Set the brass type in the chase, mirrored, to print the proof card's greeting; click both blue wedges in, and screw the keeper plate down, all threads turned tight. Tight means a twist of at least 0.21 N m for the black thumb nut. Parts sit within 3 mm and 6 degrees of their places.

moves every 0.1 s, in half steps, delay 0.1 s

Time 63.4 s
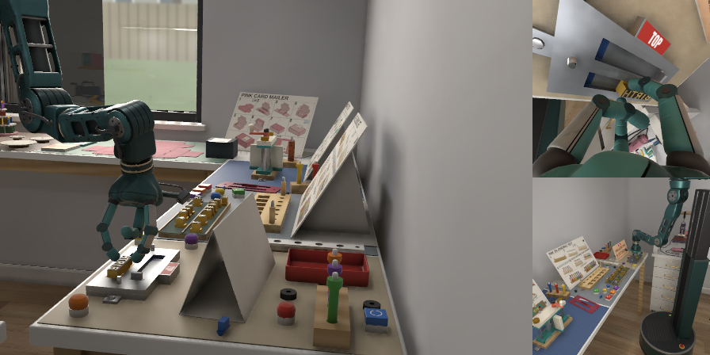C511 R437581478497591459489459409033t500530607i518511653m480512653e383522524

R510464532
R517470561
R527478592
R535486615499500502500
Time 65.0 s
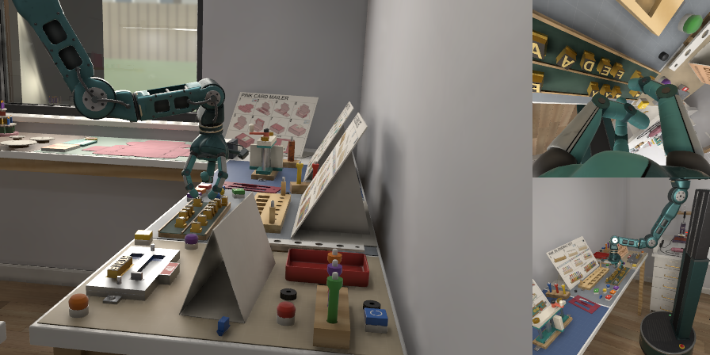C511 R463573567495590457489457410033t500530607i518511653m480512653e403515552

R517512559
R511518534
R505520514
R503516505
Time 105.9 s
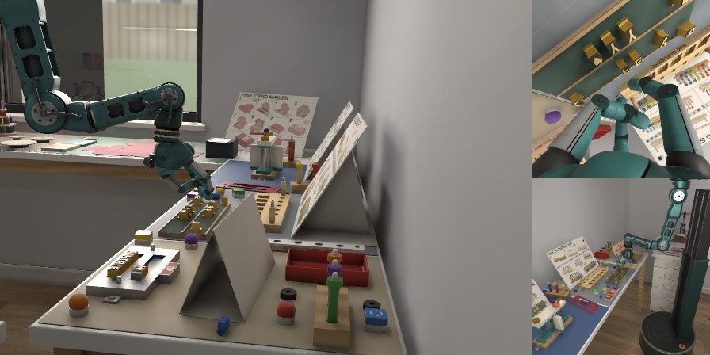C511 R461573559548584525568446549033t500530607i519511652m480512652e382524541

R518504594494428509500
R513506574494444509500
R511510551495460509500
R505518528495476511500
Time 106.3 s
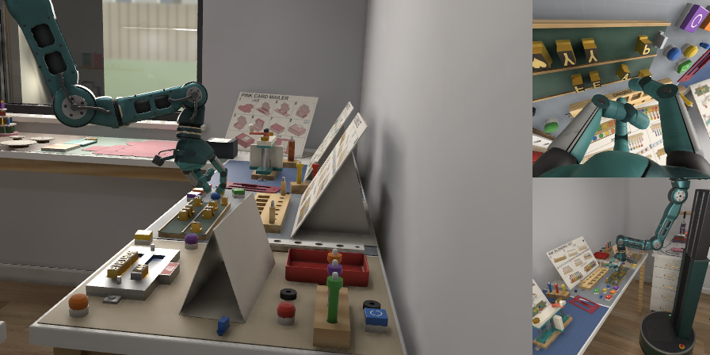C511 R464574576529588538544453576033t500530607i519511652m480512652e393520547

R503518511497488512500
R501514504497496510500
R502508501498500506500
hold
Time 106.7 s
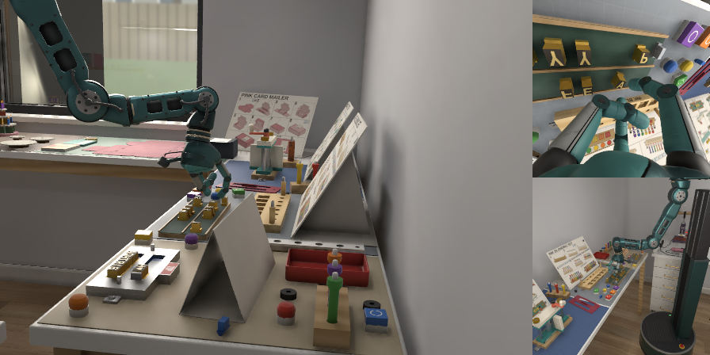C511 R464577577520591537543458580033t500529607i519511652m480512652e397518549

hold
hold
hold
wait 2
R499510498
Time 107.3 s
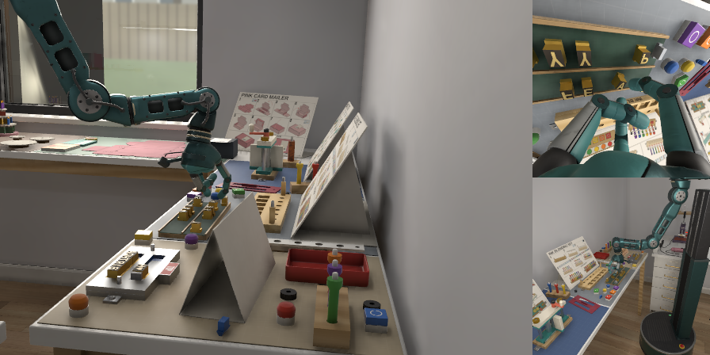C511 R464577577520591537543458580033t500530607i519511652m480512652e397518549

R499522498
R499526498
R500522500
R500512500
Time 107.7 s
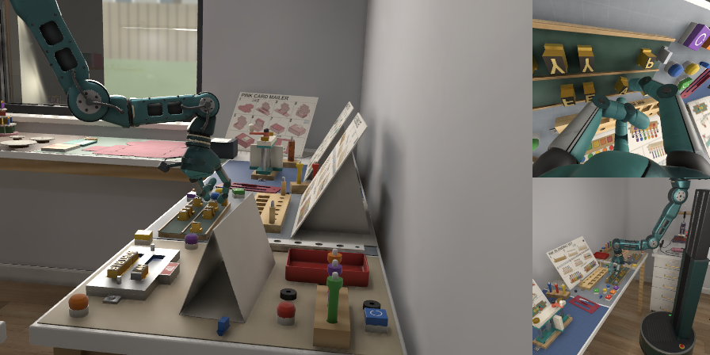C511 R464581577520591537543458579033t500530607i519511652m480512652e397518549

R500504500
hold
hold
Ri493496501m507496501
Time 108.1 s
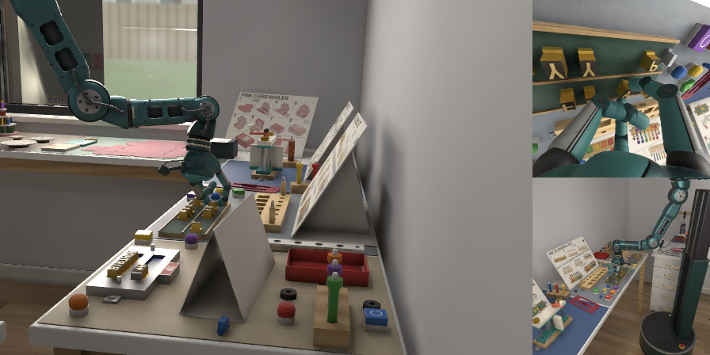C511 R464583577520591537543458579033t500529607i519511652m480512652e397518549

hold
Ri493496500m508495500
Ri492496498m509495498
Ri489493496m511494497
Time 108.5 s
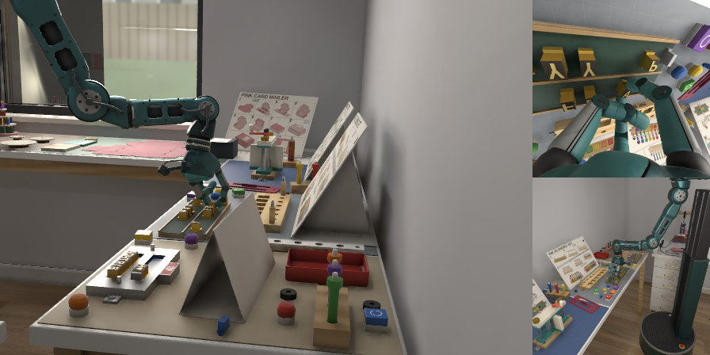C511 R464582577520591537543458579027t500530607i515509654m484509654e397518549

Ri487493495
Ri486492493
Ri485491492
hold
hold
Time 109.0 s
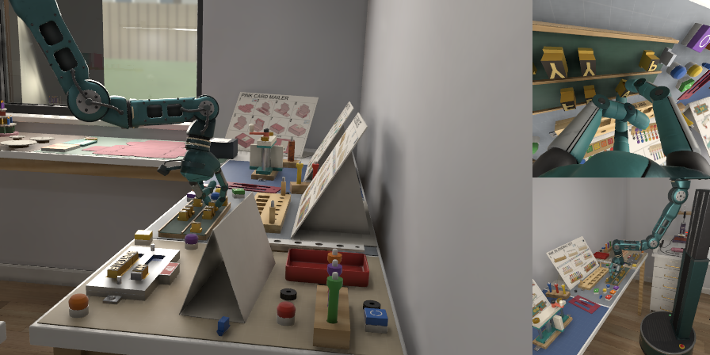C511 R464582577520591537543458579026t500530607i514508654m484509655e397518549

R501490498502502492500
R498476493506506485500
R494460478507520483500
R489450456508536486500
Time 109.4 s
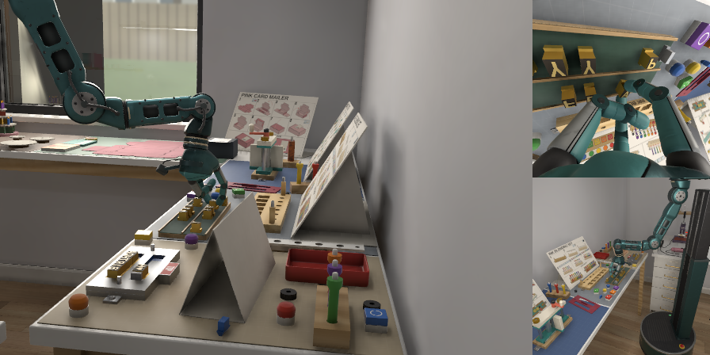C511 R464579576527588539543453577025t500530607i512507654m483510656e391521546

R485456425509558488500
R481470402511574491500
R479484387512586493500
R479492380512592493500
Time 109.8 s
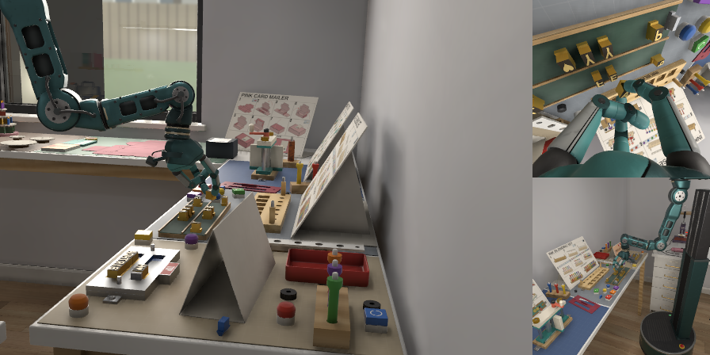C511 R461571559549583527567444549025t500530607i512507654m483510656e379524540

R477496378512594495500
R479498378511592497500
R481500379511592499500
R482502377510594501500
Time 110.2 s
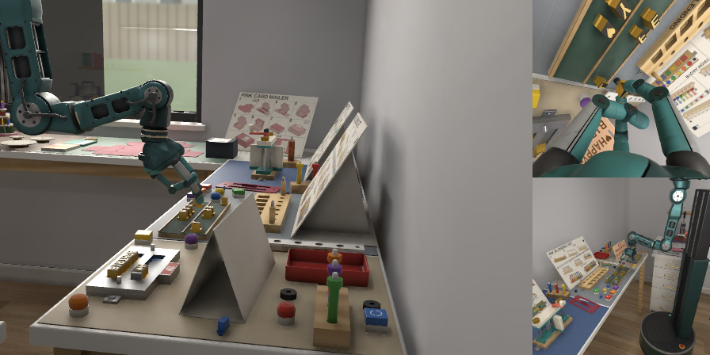C511 R457570533560580496580440493025t500529607i512507654m483510656e371525537

R482504375512594503500
R484506375511594505500
R484506377511594507500
R486508378511594507500
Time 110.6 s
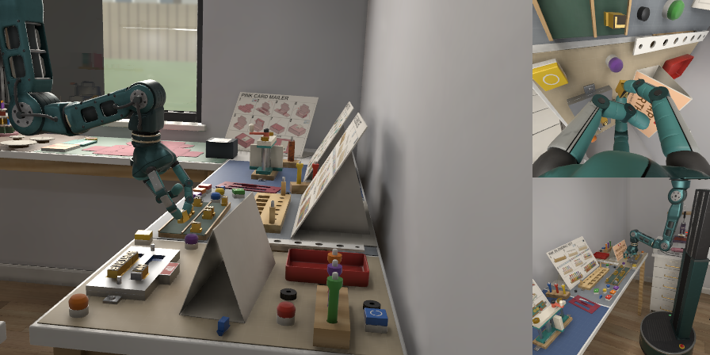C511 R453571507545583466558444440025t500530607i512507654m483510656e376525533

R485512380512592508500
R487512387512588508500
R489512402509576506500
R490512423507560506500
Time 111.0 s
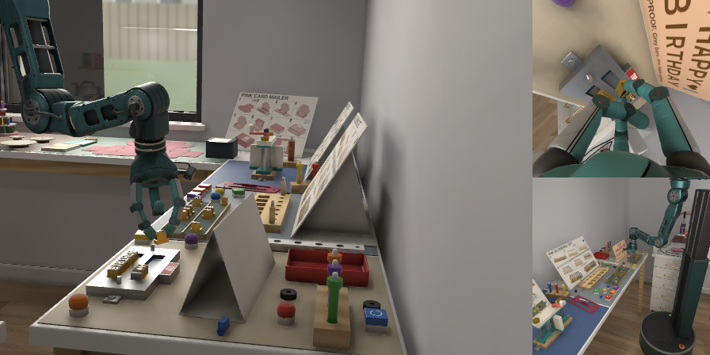C511 R449574482513588455511453412025t500530607i512507654m483510656e387521524

R491516448507542506500
R496518468505526505500
R499518487505512505500
R501516496505504505500
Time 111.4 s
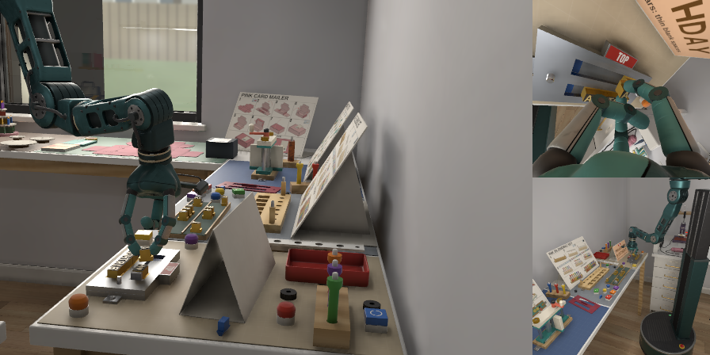C511 R447577472497590457489457410025t500530607i512507654m483510656e393518518

hold
R500502500499500502500
hold
hold
